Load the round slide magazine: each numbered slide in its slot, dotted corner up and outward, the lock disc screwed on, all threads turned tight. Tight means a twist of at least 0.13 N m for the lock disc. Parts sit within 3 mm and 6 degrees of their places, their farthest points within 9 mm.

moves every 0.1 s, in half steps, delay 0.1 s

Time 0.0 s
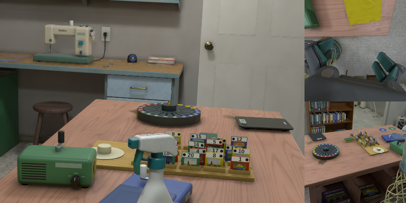C513 R392570500500600500458500409112e363402539

hold
B501500503
B502500511
B504500522
R504500503 B506500533
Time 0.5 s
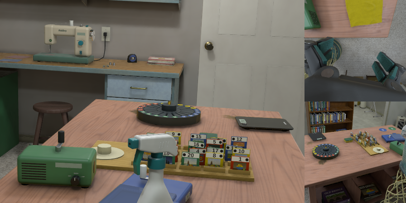C513 R398570503500600500461500408112e368402540

B507500543
R504500503 B509500552
B511501560
B512501567
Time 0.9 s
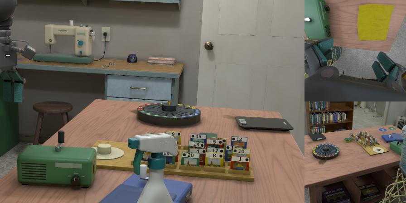C513 R425570517500600500476500403112e390402550

R504500503 B513501570
B514501574
B514501578
B514501578
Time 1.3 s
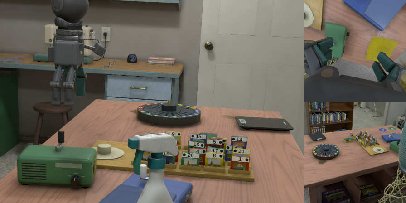C513 R460570545500600500498500400112e418402569

B514501578
B514501574
R498498502 B513501570
B512501565
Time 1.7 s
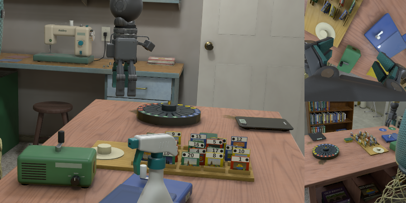C513 R489570581499600500521500402112e442402595

B510501557
B509501549
R498498498 B507501539
B505500529
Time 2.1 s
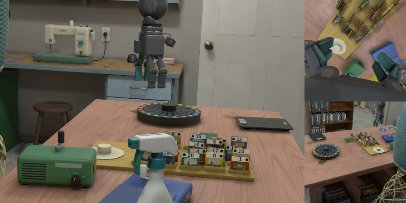C513 R502570608499600500536500407112e454402615

B504500519
R496500497 B502500509
R498500498
hold
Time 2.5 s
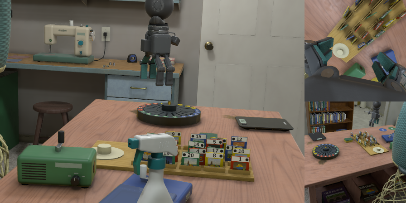C513 R505570615500600500539500408112e457402619

R498498498
hold
hold
R501504496502496498500
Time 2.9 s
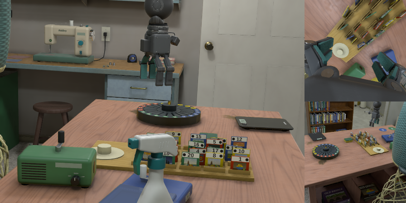C513 R505570614500600500539500408112e457402619

R504510488506490499500
R508520477512480498500
R513530470519470495500
R516538462524464492500e512544340
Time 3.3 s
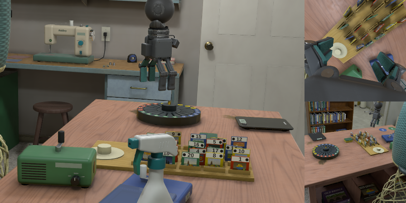C513 R506574610501600509552507415112e459406600

R519540459526460490500e506556339
R517540456526458488500e498566338
R517542456527458484500e490574340
R517540456525460482500e482580351
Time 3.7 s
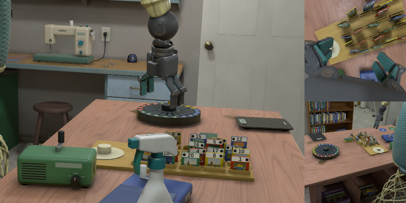C513 R511583600504595530577516438112e459420565

R517538460523464484500e476582364
R513532468521468483500
R510522477514478486500
R504514487508488491500
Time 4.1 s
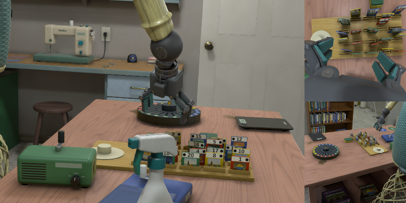C513 R514591593506589545591514461112e453437539

R503504496503494496500
hold
hold
hold
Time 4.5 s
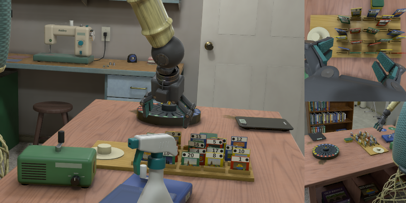C513 R515591592506588546592513463112e453439537

hold
hold
hold
R500502498
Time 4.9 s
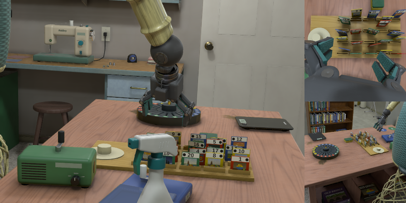C513 R514591592506589546592513463112e453439537

hold
hold
hold
R510496504
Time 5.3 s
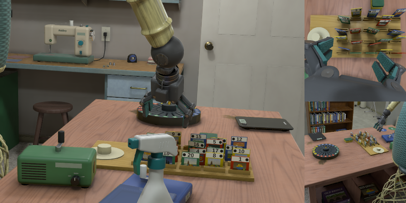C513 R515591592506589546592513463112e453439537

R526496500
R552498494
R575500490
R597500488
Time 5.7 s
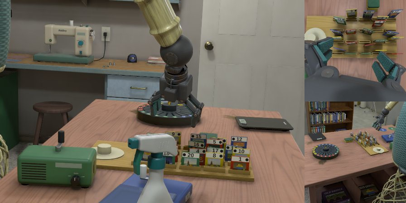C513 R525591591505589546592514463112e457442539

R609498488502500498500
R599498490
R581498491500502498500e534528526
R558496493
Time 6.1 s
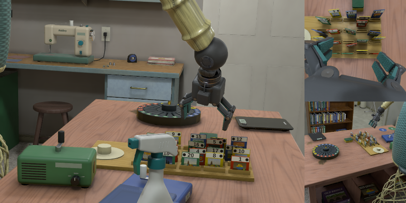C513 R547591588505588547592514463112e465450544

R535496498
R514498498
hold
hold
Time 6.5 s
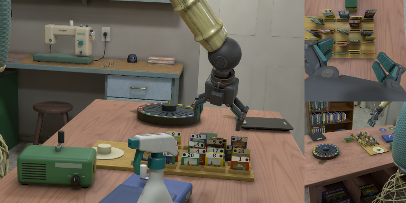C513 R552591588506588547592514463112e467452546

hold
R504494503497506504460
R510490500495512507460
R524490500490522513460
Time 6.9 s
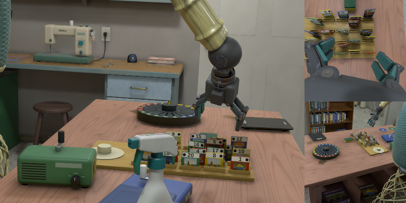C513 R553590588506589545590515459089e468450549

R537492498487536518460
R555492499482550521460
R565498497478560525460
R574506496474568524477
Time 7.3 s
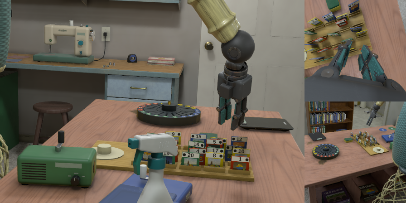C513 R564589586504595532566521428016e479447571

R574520494472572522500
R561538496473574518500
R543554497473570514500
R523552498478558509500
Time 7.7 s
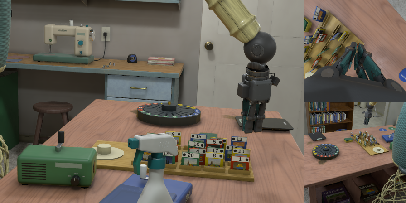C513 R577597585501599511516510402007e491458601

R510544500483546503500
R502530498488532502500
R498518498492518501500
R498506500494508499500
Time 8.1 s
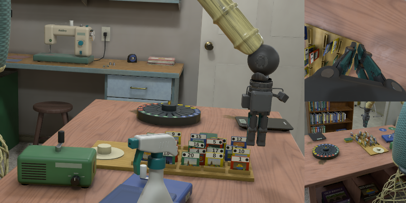C513 R579605585500600501490501400007e494466612

R498500500
hold
hold
hold
hold
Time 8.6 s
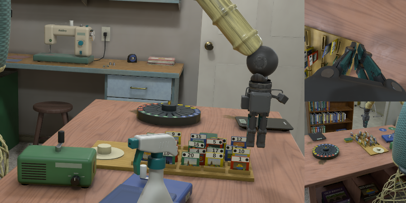C513 R579605585500600500489500401007e494466613

R491500503
R483504503500502500500
R475512504
R473518504500502500500
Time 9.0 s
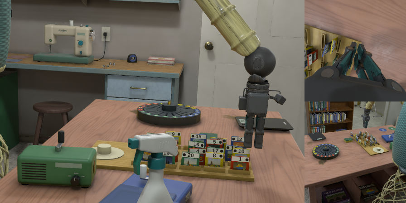C513 R576606585500600500488500401007e494465613

R479524503
R488526502500502500500
R494528501e505522505
R498528500
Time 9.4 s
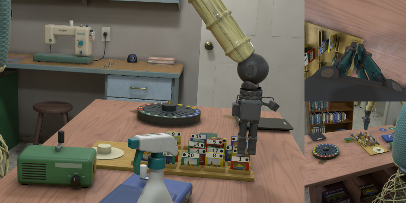C513 R573612586500600500487500401007e494467613

R500522500
R500516500
hold
R498500502500500500493
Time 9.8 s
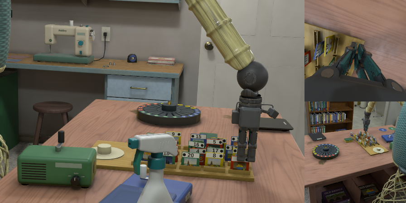C513 R573616585500600500487500401007e495471613

hold
hold
hold
R500496500
R500484500
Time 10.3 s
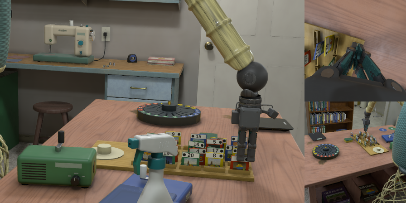C513 R573616586500600500487500401002e495470613

R500466502
R498434502
R494412509500498500500
R481412543500480502500
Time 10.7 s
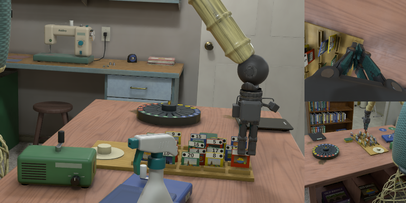C513 R573606586501600500487500401002e492460614

R462430583500460502500
R452454608500442500500e470426546
R448472621500430502500e472440546
R445486623500428502500e477452541
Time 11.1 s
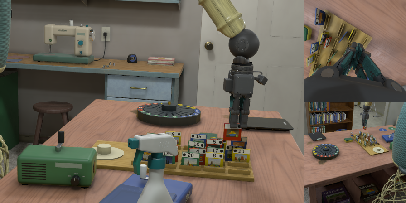C513 R564593604501600500522500402002e486443623

R446494621500428502500e480460537
R445498623500426500500e480468535
R445498623500428500500
R445498627500426500500
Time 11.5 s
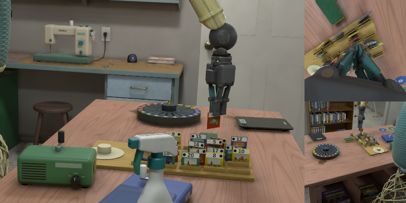C513 R553592631501600500570499428002e481436632

R445498625502426502500
R445498623502428502500
R446500621502428500500
R446500621500428500500
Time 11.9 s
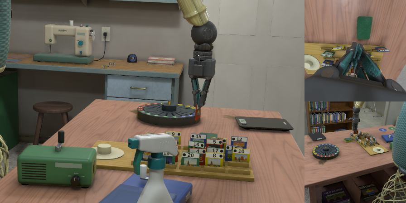C513 R541592658500600500597500477002e478432641

R445500623500428500500
R445498625500428500500e485498552
R445500623502428500500e485502552
R445500623502426500500e488506549
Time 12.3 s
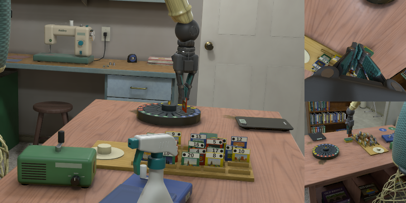C513 R528591685500600500595500532002e474432653

R446500621500428500500
R446500621500430500500
R446500621500428502500
R448502621502428500500
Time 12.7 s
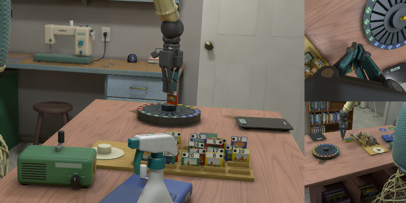C513 R516592712500600499564500577002e471434664

R446508621502428500500
R449514615502432500500
R452520606500436500500
R464532581500446500500
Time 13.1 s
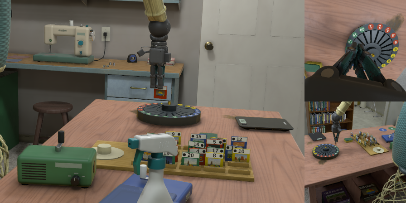C513 R505594738500600500515500599002e471442674

R475540555502456500500
R488536526502470500500
R497526506502484500500
R498514500
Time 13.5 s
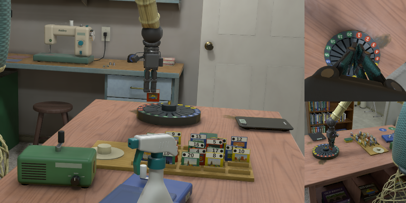C513 R500602748500600500485500599002e473450678

R500504500500498500500
hold
hold
hold
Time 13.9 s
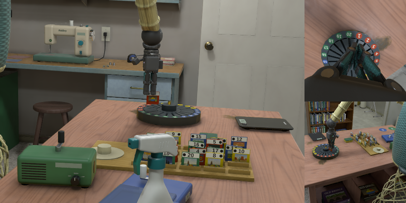C513 R500603748500600500483500599002e473451678

hold
R500498498
hold
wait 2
R494498501
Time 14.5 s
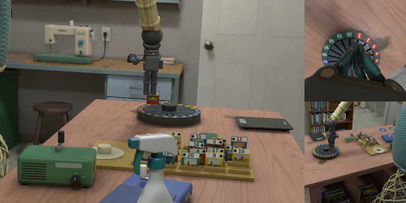C513 R500603748500600500483500599002e473451678

R489498504
R489502506
R491504507
R493504503
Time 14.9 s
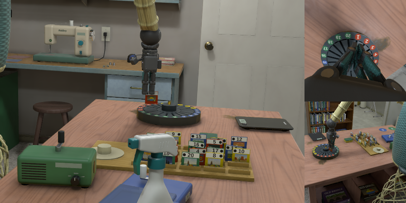C513 R498603749500600500483500599002e472451679

hold
hold
hold
R500502502
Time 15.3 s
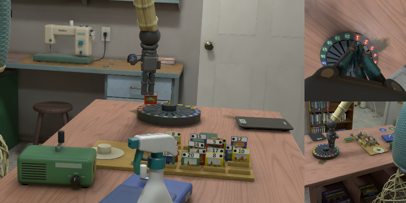C513 R498603749500600500483500599002e472451679

R500504502
R500508500
R500510500
R500510500
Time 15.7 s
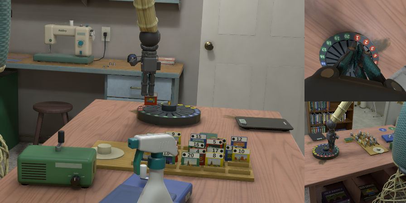C513 R498605749500600500483500599002e472452680

R500510500
R498510500
R498510500
R500510500
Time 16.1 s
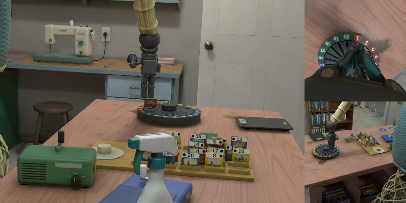C513 R498607749500600500483500599002e472454680

R500510500
R500510498
R500510498
R500510500
